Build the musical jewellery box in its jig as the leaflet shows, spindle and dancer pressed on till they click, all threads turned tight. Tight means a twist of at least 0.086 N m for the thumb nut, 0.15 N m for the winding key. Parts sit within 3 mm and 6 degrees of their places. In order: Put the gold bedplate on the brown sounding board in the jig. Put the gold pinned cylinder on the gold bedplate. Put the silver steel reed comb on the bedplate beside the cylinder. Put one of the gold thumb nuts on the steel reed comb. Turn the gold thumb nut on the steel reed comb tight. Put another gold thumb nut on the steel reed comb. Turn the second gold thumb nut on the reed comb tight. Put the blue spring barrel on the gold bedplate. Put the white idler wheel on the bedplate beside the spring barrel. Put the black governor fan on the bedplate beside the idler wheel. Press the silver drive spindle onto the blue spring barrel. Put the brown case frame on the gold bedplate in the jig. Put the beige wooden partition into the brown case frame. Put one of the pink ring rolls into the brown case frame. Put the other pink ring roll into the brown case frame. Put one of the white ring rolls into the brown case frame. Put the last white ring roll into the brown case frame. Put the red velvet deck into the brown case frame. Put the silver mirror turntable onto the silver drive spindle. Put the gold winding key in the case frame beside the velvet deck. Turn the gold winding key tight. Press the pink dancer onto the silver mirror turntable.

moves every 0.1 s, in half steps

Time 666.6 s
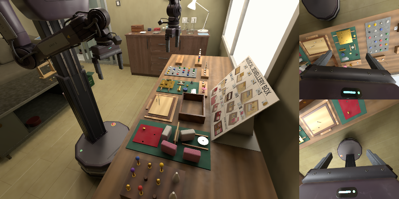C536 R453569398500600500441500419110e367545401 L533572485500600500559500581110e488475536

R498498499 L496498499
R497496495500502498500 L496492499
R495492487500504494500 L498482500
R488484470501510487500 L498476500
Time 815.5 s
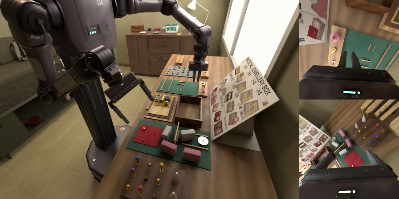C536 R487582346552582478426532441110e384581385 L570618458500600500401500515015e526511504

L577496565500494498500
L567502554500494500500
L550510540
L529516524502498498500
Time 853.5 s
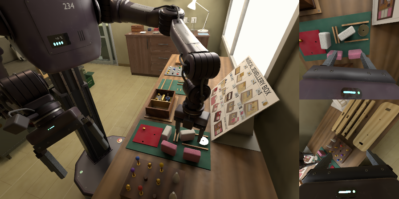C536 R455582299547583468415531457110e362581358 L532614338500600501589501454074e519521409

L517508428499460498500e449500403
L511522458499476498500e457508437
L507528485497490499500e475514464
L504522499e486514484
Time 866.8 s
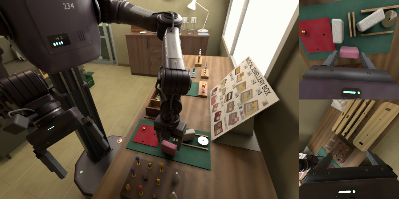C536 R455582299547583468415532457110e362581358 L513625340500600500587500450074e517525407

hold
L498498501500500500494
L498498501
hold
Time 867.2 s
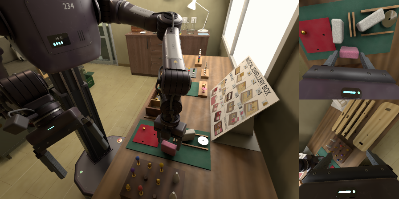C536 R455582299547582468415532457110e362581358 L513625340500600500587500450067e517525407

L499498503500500500494
L499498503500500500494
L498498501500500500494
hold
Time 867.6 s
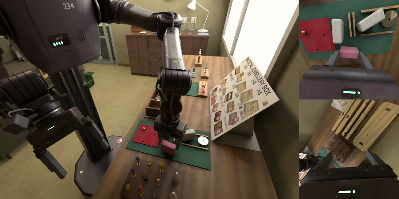C536 R455582299547582468415532457110e362581358 L513625340500600500587500450064e517525407

L498498501498500501494
hold
hold
hold
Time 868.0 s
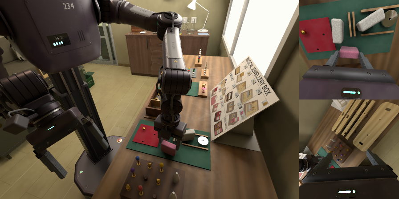C536 R455582299547582468415532457110e362581358 L513625340500600500587500450064e517525407

L499482503
L499462504e506476500
L496434512
L492416526500504500500e520450527
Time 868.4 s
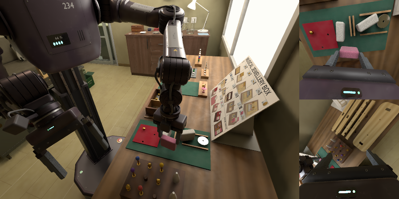C536 R455583299547582468415532457110e362581359 L512614341500600499587500450064e519521409

L487426547502524499500e521444537
L483446567502544499500e521438548
L479470586501556502500e520446565
L475486600501560502500e516468577
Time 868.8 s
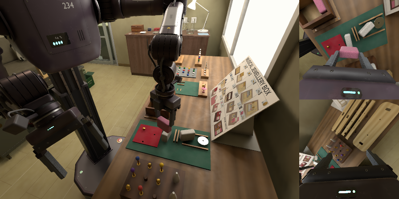C536 R455583299547582468415532457110e362581359 L508604357500600500564500424064e524508421

L474496607500562500500e512480585
Re506502498 L473498605500560500500e506488585
L472500603500560500500e500494587
L472498603502560499500e495494591
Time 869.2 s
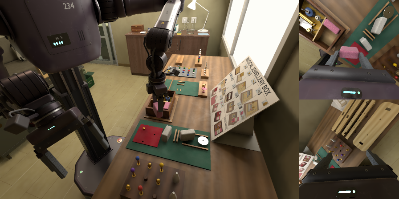C536 R455583299547583468415532457110e362581359 L503604378500600499528499404064e526505441

L472498603502560499500e489498595
L472500603502558499500e481512598
L477500591502552499500e474508590
L480500577500544500500
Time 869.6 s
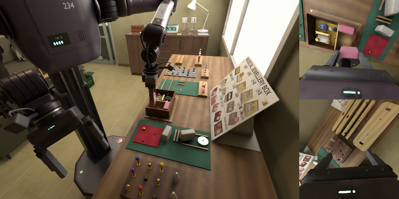C536 R455583299547583468415532457110e362581359 L498604402500600500481500402064e521506463

L484504552500532500500
L489512529502518499500
L494516513503508501500
L499514503
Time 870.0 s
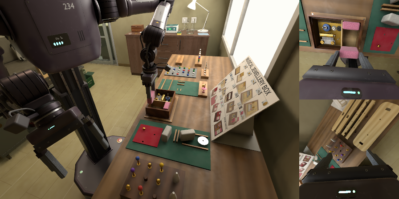C536 R455582299547583468415531457110e362581359 L496607408500600500469500405064e518507471

L500510500
L498506501
hold
L497502499
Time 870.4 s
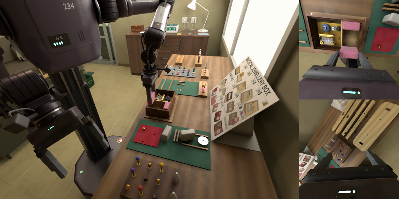C536 R455582299547582468415532457110e362581358 L496608408500600500469500405064e518508471

L497500499
hold
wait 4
L496500499
hold
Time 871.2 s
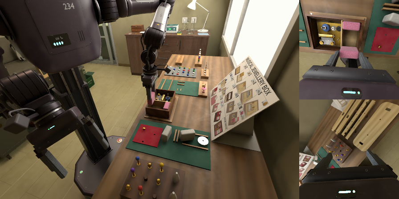C536 R455582299547582468415531457110e362581358 L496608408500600500469500405064e518508470

L497498499
hold
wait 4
L499500498
L501500497499500498500
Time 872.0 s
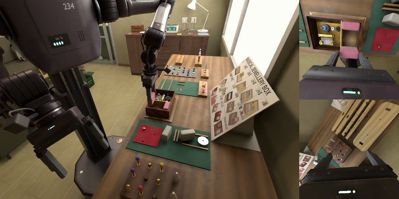C536 R455582299547582468415531457110e362581358 L496609407500600500469500405064e518508470

L501502497
L499506498
L500512500500502500500
L498516501
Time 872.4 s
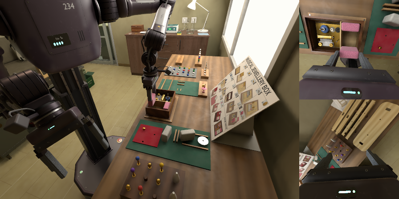C536 R455582299547583468415532457110e362581358 L497611407500600500468500405064e519508469

L496520501
L496522501
L496524499
L496526499e502518495
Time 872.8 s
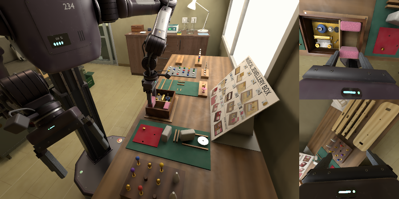C536 R455582299547582468415532457110e362581358 L497616407500600500468500405064e519510468

L496526499
L496526501
L498518501
L498510501
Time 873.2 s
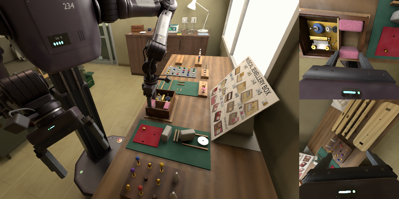C536 R455582299547582468415531457110e362581359 L496621407500600500468500405064e520513466

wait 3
L498498501500500500510
L498498501500500500507
hold
hold
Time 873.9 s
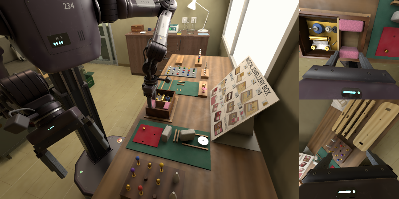C536 R455582299547583468415531457110e362581359 L496622407500600500468500405064e520514467

hold
hold
L497490499
L499476496
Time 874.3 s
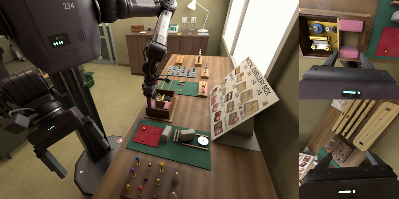C536 R455582299547583468415531457110e362581359 L496621407500600500468500405071e519513467

L505470477499502498503
L514474444500506500500
L525482415500508500500
L530492403500508500500
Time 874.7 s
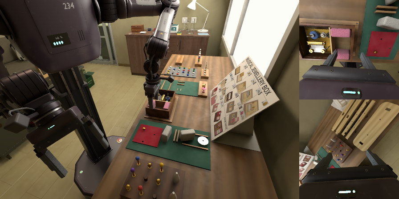C536 R455582299547582468415531457110e362581359 L500616396500600499465500406074e523512457

L531498400500510500500
L529498401500510500500e511498403
L529498401500510500500e504496403
L529498401500510500500
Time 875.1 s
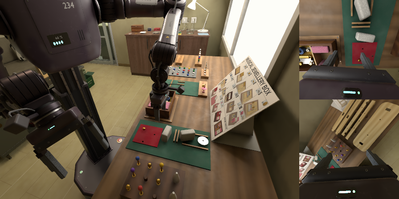C536 R455582299547582468415532457110e362581359 L507616374500600500458500409074e525512436

L527502412500508500500
L521512433499506498500
L512518460499504498500
L504516486
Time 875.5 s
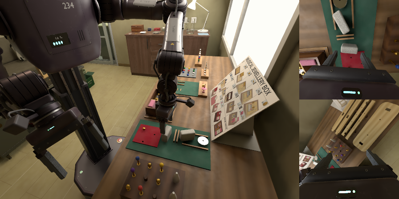C536 R455583299547583468415532457110e362581359 L512618358500600501453500411074e524514422

L500510500
L499506503
hold
hold
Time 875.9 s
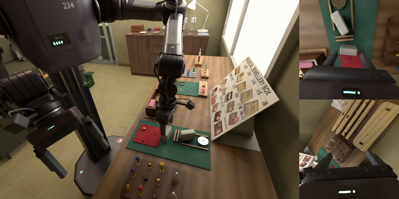C536 R455582299547582468415532457110e362581359 L512620358500600500453500412074e524515421

hold
L499510504
L499518504
L499520504
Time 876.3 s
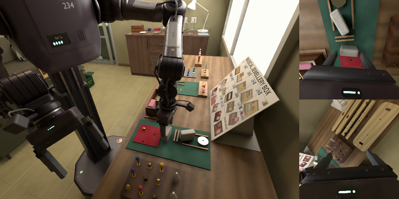C536 R455582299547582468415532457110e362581359 L512623358500600500453500412074e523516421

L501516502
L498510501
hold
L498498501
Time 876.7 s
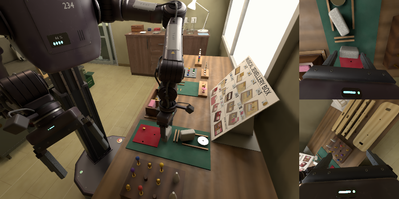C536 R455582299547582468415532457110e362581359 L512625358500600500453500412074e523517421

L498498501498500501494
hold
L499498503
hold
